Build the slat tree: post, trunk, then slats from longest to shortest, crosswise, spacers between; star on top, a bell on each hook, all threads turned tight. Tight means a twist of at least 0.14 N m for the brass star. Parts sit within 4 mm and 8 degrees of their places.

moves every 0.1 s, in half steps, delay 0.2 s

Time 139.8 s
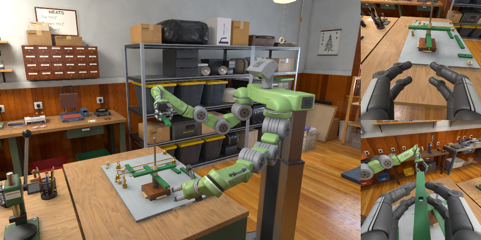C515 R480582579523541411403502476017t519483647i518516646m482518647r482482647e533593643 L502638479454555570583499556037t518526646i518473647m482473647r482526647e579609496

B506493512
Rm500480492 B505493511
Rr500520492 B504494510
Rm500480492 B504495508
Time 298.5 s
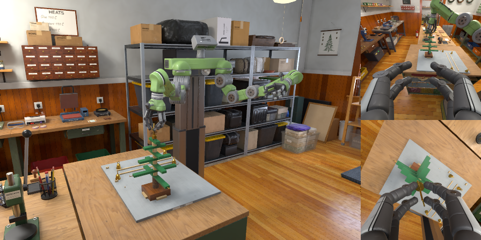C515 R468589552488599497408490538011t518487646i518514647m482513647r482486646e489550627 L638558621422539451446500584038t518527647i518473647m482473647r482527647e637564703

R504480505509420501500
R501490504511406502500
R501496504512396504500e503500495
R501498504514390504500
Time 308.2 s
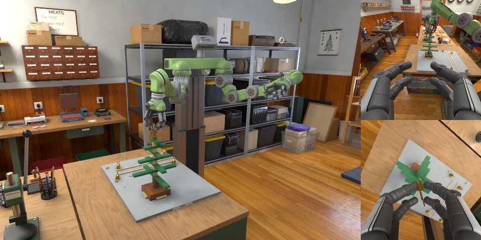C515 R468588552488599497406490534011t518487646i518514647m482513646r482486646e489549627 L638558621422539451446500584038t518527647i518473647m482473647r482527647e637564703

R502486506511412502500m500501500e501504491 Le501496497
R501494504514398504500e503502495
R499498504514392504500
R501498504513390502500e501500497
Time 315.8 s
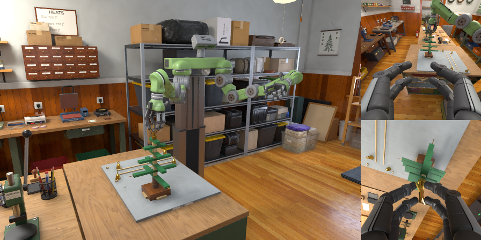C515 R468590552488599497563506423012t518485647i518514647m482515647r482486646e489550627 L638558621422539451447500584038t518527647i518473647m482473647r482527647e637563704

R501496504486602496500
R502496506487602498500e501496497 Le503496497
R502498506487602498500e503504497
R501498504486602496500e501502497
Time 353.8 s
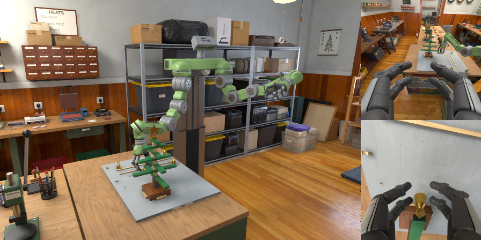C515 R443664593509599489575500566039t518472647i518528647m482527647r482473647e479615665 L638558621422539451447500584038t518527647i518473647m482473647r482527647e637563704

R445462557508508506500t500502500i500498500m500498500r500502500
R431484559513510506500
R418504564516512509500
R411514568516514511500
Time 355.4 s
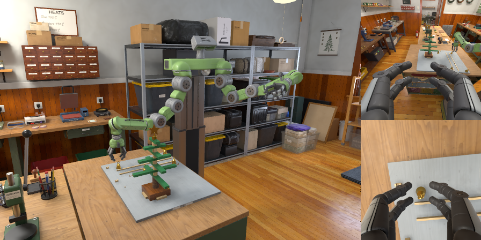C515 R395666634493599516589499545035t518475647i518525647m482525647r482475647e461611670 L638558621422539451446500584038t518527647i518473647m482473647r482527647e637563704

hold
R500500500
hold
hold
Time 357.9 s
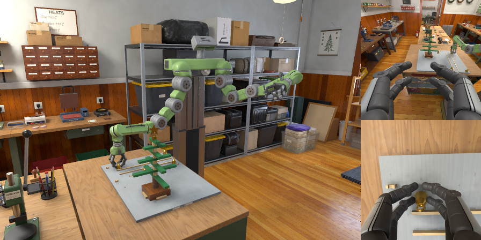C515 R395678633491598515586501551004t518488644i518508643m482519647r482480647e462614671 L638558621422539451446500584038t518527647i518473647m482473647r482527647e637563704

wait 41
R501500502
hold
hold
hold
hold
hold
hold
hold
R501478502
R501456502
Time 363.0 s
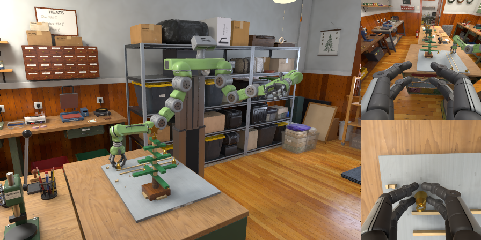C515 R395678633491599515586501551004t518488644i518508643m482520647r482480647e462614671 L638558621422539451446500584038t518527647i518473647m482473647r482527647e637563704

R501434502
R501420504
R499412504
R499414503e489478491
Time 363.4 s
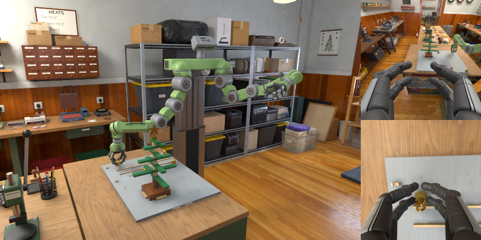C515 R395671633491598514586501551004t518488644i518508643m482519647r482480647e463613671 L637558621422539451446500584038t518527647i518473647m482473647r482527647e637563704

R499432503e488482489
R499454503
R501476502
hold
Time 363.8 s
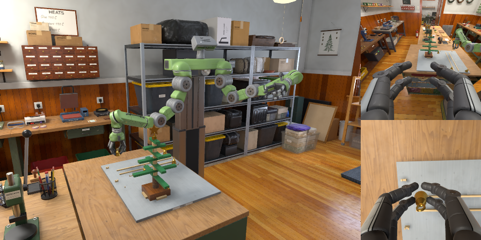C515 R395653633490599514586501551004t518488644i518508643m482519647r482480647e461609670 L638558621422539451446500584038t518527647i518473647m482473647r482527647e637563704

hold
hold
hold
B502500500
B508500500
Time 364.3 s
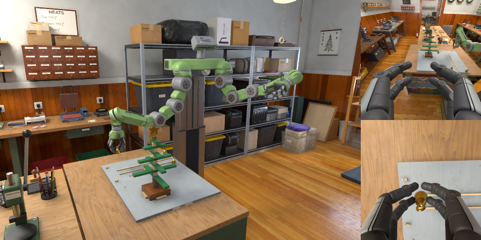C515 R395651633491598515586501551004t518488644i518508643m482519647r482480647e460608669 L638558621422539451446500584038t518527647i518473647m482473647r482527647e637563704

R501498502 B517500500
B525500500
B532500501
B539500501
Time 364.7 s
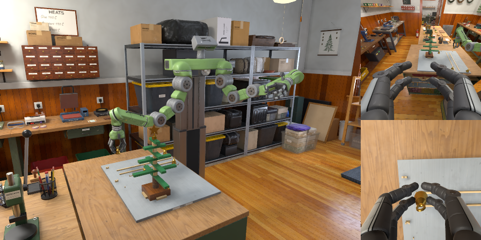C515 R398651628491599514586500551004t518488644i518508643m482519647r482480647e464608664 L640557617422539451446500584038t518527647i518473647m482473647r482527647e640563698

B545500501
B549500500
B552500500
B554500501
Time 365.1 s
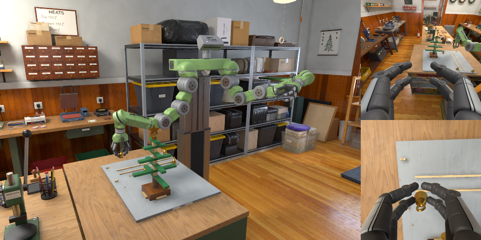C515 R407651614491598515586500551004t518488644i518508643m482519647r482480647e471608652 L649558603422539451446500584038t518527647i518473647m482473647r482527647e647563687

B554500501
B553500501
B551500500
B549500501
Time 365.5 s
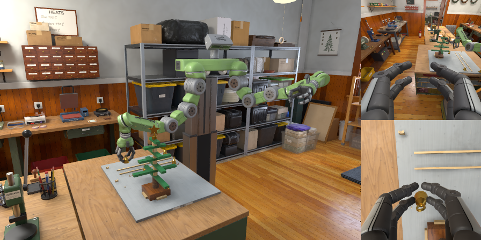C515 R420651591491598515586500551004t518488644i518508643m482519647r482480647e485608628 L663558580423539451446500584038t518527647i518473647m482473647r482527647e661563663

B544500501
B538500501
B532500500
B524500500
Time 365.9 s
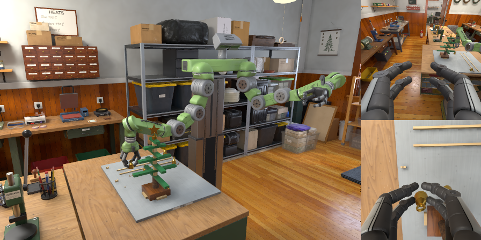C515 R431651574491598515586500551004t518488644i518508643m482519647r482480647e495608611 L673558564423539450446500584038t518527647i518473647m482473647r482527647e671563647

B516500500
B508500500
hold
hold
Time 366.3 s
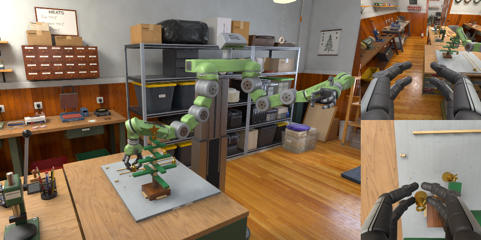C515 R435651568491598515586500551004t518488644i518508643m482519647r482480647e499608606 L677558558423539450446500584038t518527647i518473647m482473647r482527647e675563641

hold
hold
hold
hold
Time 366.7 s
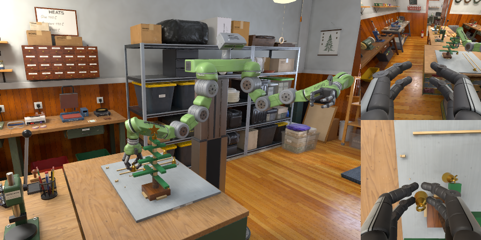C515 R434651569491599514586500551004t518488644i518508643m482519647r482480647e499608605 L676558559423539450446500584038t518527647i518473647m482473647r482527647e675563640

hold
hold
hold
hold
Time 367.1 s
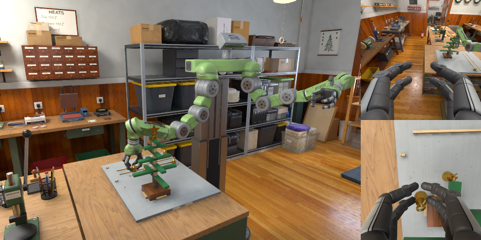C515 R435651568491598515586500551004t518488644i518508643m482519647r482480647e499608605 L677558558423539450446500584038t518527647i518473647m482473647r482527647e675563640

hold
hold
R497488499498514501500
R494476496496530501500
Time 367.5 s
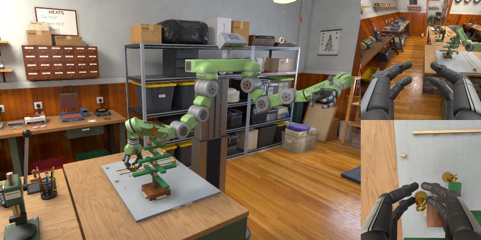C515 R434651568491599515586500551004t518488644i518508643m482519647r482480647e499608605 L677558558423539450446500584038t518527647i518473647m482473647r482527647e675563640

R487462494494546502500
R485454492492556501500
R482446491491562503500
R484446491491564505500
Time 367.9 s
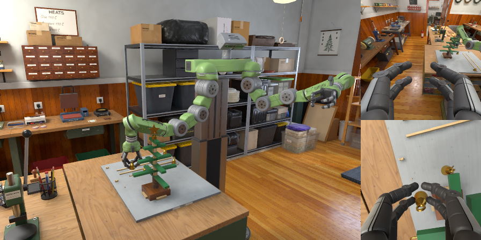C515 R432644566494599513597503522004t518488644i518508643m482519647r482480647e495601603 L677558558423539450446500584038t518527647i518473647m482473647r482527647e675563640

R486448490493566504500
R486448490493566504500
R486450490496566506500
R485454488496566506500
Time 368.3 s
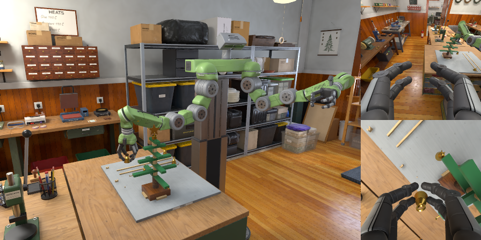C515 R429635564496599511598506480004t518488644i518508643m482519647r482480647e492594602 L677558558423539450446500584038t518527647i518473647m482473647r482527647e675563640

R485460488497564505500
R485462488499566503500
R487466487499566503500
R489470487501566502500e479452482
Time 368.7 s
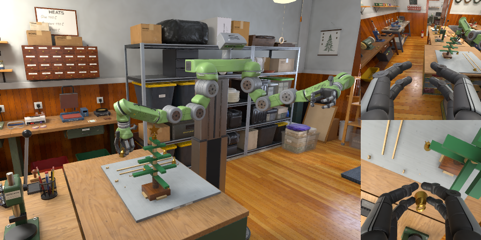C515 R426626561497599510577509437004t518488644i518508643m482519647r482480647e489583599 L677558558423539450446500584038t518527647i518473647m482473647r482527647e675563640

R490476484500566500500e477452482 Le501502497
R490478484499566498500
R490482484499566496500e474454486
R492486484499566496500e475466487
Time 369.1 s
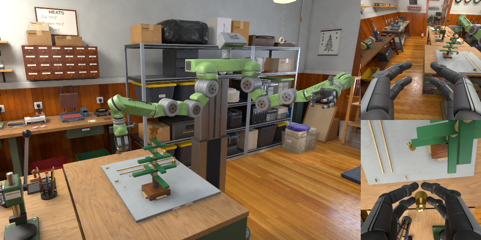C515 R423620556503599511531509406004t518488644i518508643m482519647r482480647e483568595 L677558558423539450446500584038t518527647i518473647m482473647r482527647e675563640

R492490484496566495500e477474493
R492492484494566496500
R495496485494566494500
R496494482492566494500
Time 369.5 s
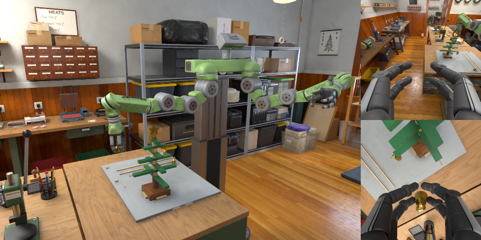C515 R422618552511599507489508401004t518488644i518508643m482519647r482480647e478563593 L677558558423539450446500584038t518527647i518473647m482473647r482527647e676564640

R496496482492566496500
R494498483492564496500 L501500504
R497502484492564496500
R497504484495566497500
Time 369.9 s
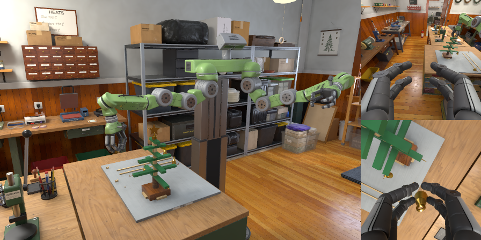C515 R421618548515599496444505418004t518488644i518508643m482519647r482480647e475556593 L677558558423539450446500584038t518527647i518473647m482473647r482527647e676564640

R499510484497566497500
R501512483497566497500
R502518480499566496500
R502520480499566496500
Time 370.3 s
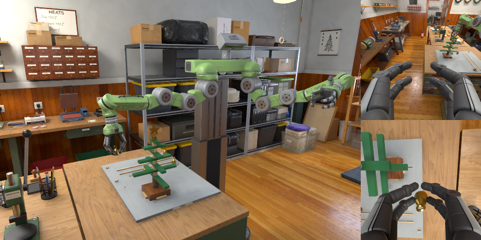C515 R420620543513598486411505454004t518488644i518508643m482519647r482480647e476555595 L677558558423539450446500584038t518527647i518473647m482473647r482527647e676564640

R502524482500564494500
R504528482499564492500
R504534482501564489500
R504538482500564487500
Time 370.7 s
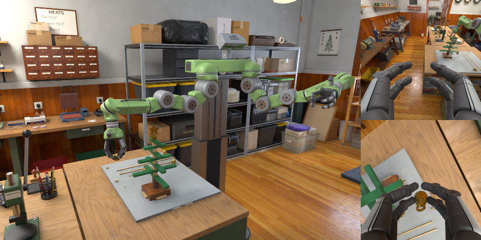C515 R420626538509598480401510507004t518488644i518508643m482519647r482480647e478560594 L677558558423539450446500584038t518527647i518473647m482473647r482527647e676564640

R504540482500564487500
R506542481497564486500
R506544481495562485500
R507546483495562485500
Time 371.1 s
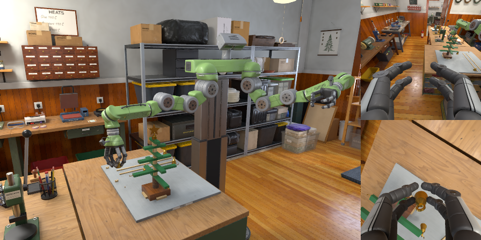C515 R421634533508597477413518547004t518488644i518508643m482519647r482480647e478562593 L677558558423539450446500584038t518527647i518473647m482473647r482527647e676564640

R507546483493562485500
R509546484491560486500
R521546493490552489500
R531542504491542492500
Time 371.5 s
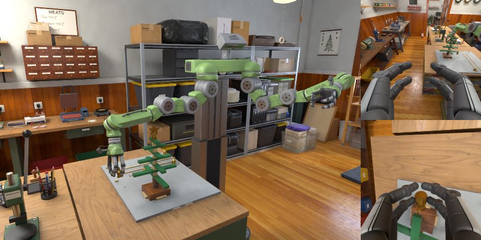C515 R422645528507595468451531581004t518488644i518508643m482519647r482480647e479569593 L677558558423539450446500584038t518527647i518473647m482473647r482527647e676564640

R537532515495526497500
R534520518497510499500
R522510514
R508502506
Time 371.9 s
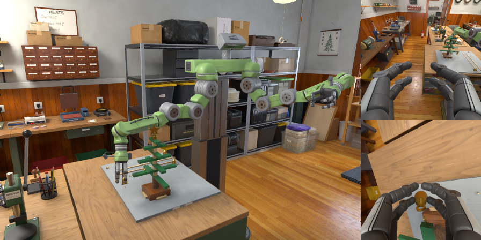C515 R429653529502593464470535589004t518488644i518508643m482519647r482480647e488579598 L677558558423539450446500584038t518527647i518473647m482473647r482527647e676564640

hold
hold
hold
hold
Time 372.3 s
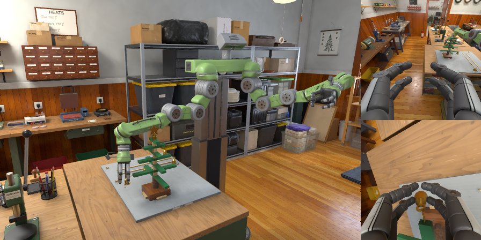C515 R430654530503593463470536588004t518488644i518508643m482519647r482480647e489580598 L677558558423539450446500584038t518527647i518473647m482473647r482527647e676564640

hold
hold
hold
hold
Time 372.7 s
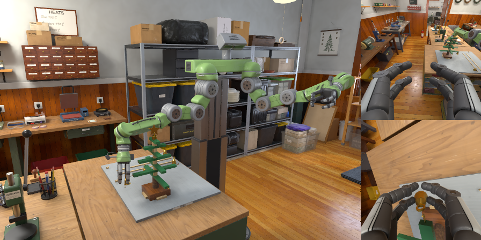C515 R430653530503593463470536588004t518488644i518508643m482519647r482480647e489580598 L677558558423539450446500584038t518527647i518473647m482473647r482527647e676564640

hold
R507498508498502501500e513514506
R515498512499504503500e523526513
R520500514e524526515
R519500513e518522511
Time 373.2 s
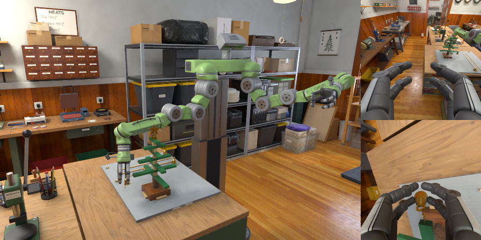C515 R430654530502593463471536589004t518488644i518508643m482519647r482480647e491582600 L677558558423540450446500584038t518527647i518473647m482473647r482527647e676564640

R516504511e513520508
R512506511
R510506509
R509504508
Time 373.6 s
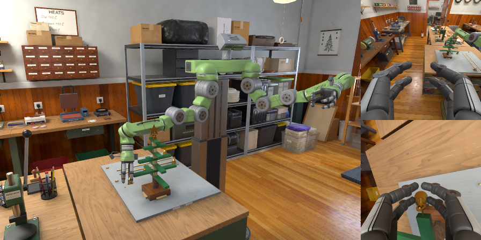C515 R434654532501593463471536589004t518488644i518508643m482519647r482480647e494586602 L677558558423539450446500584038t518527647i518473647m482473647r482527647e676564640

hold
hold
R501498504
hold
